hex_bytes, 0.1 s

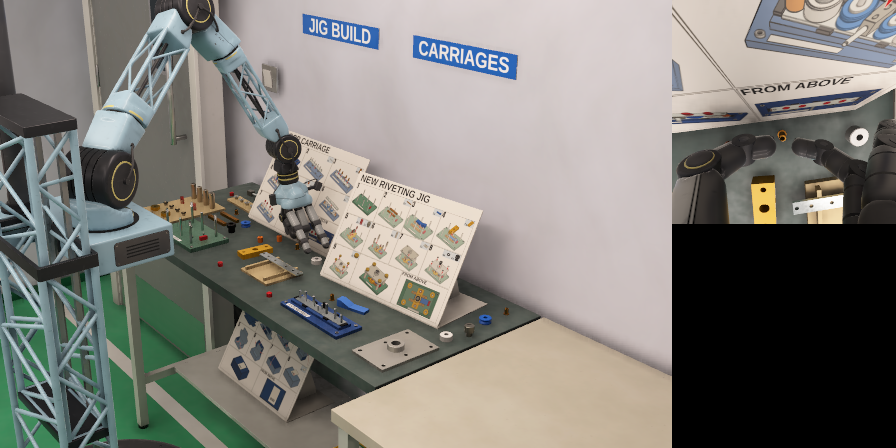R -113 978 2383, 13 99 -1, 48 -7 -88, 18, tips 0 -22 158, 30 120 161, 0 20 160, -30 125 157. Base. Camera 1011, 0 36 93, 100 0 0

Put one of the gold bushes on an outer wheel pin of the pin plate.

800802804800800800E1C800800800800800800800800800800800800800800800
